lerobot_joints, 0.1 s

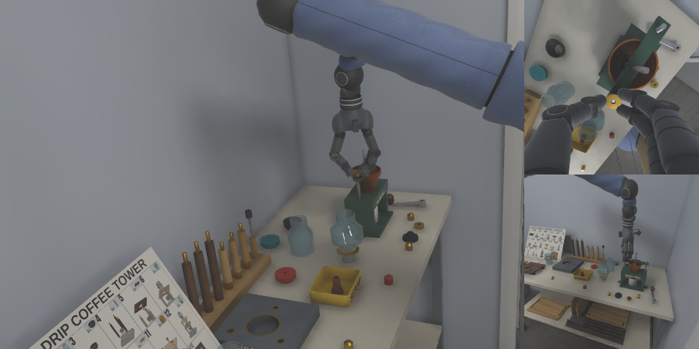R joints 115 19 101 104 65 18 -41, 423 -848 988, 0 0 -100, -99 -10 0, 16, tips 0 -20 176, 15 19 177, -15 19 178. Torso joints 685. Base. Camera 506 687 1620, 11 -92 -37, -99 -6 -13
{"j1.pos": 115.1, "j2.pos": 19.5, "j3.pos": 100.8, "j4.pos": 103.7, "j5.pos": 65.2, "j6.pos": 18.4, "j7.pos": -40.7, "grip.pos": 11, "thumb_x.pos": 0.0, "thumb_y.pos": -19.8, "thumb_z.pos": 176.0, "index_x.pos": 15.2, "index_y.pos": 18.8, "index_z.pos": 177.3, "middle_x.pos": -15.2, "middle_y.pos": 19.4, "middle_z.pos": 177.7, "t1.pos": 684.6, "forward.pos": 0.0, "left.pos": 0.0, "turn_left.pos": 0.0}

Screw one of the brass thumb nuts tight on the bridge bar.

{"j1.pos": 118.1, "j2.pos": 19.9, "j3.pos": 103.1, "j4.pos": 104.0, "j5.pos": 60.6, "j6.pos": 20.3, "j7.pos": -16.4, "grip.pos": 1, "thumb_x.pos": 0.0, "thumb_y.pos": -11.4, "thumb_z.pos": 173.3, "index_x.pos": 15.2, "index_y.pos": 12.8, "index_z.pos": 176.2, "middle_x.pos": -15.2, "middle_y.pos": 11.3, "middle_z.pos": 175.1, "t1.pos": 684.4, "forward.pos": 0.0, "left.pos": 0.0, "turn_left.pos": 0.0}
